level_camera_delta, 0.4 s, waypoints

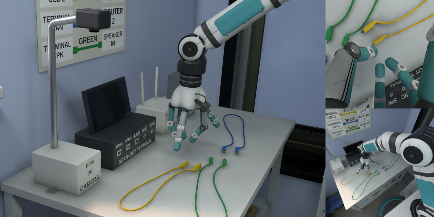R 90 433 1115, 0 100 0, -83 0 55, 20, tips 0 -18 147, 111 -35 131, 10 15 147, -10 15 147, -113 -36 129. Camera 1376, 2 30 95, 100 -5 0

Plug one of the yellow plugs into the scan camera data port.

R501518500500500500499t500499500i503499497m500500500r500500500l501500500
